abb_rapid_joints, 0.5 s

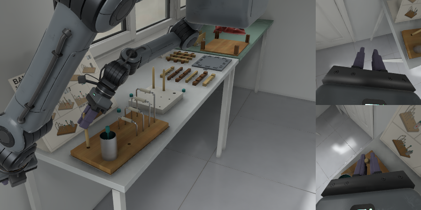R joints 33 -2 -78 76 -18 -46 -132, 403 241 933, 36 52 -77, 82 -57 0, 15. L joints 63 98 -119 95 2 18 -113, 341 575 977, 58 -27 -77, -42 -91 0, 25. Torso joints 597. Base. Camera -256 928 1483, 42 -78 -46, -88 -47 0
T_ROB_R: MoveAbsJ [32.7,-1.6,-77.8,75.9,-18.0,-46.4,-131.8], vmax, fine, tool0;
T_ROB_R: g_MoveTo 15.0;
T_ROB_L: MoveAbsJ [63.2,97.7,-119.2,94.6,2.0,17.9,-113.4], vmax, fine, tool0;
T_ROB_L: g_MoveTo 25.0;
Set_torso [597.4];
Set_base [0.0,0.0,0.0];

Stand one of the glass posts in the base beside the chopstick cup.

T_ROB_R: MoveAbsJ [32.6,-1.8,-78.6,73.9,-16.9,-44.2,-132.1], vmax, fine, tool0;
T_ROB_R: g_MoveTo 0.0;
T_ROB_L: g_MoveTo 25.6;
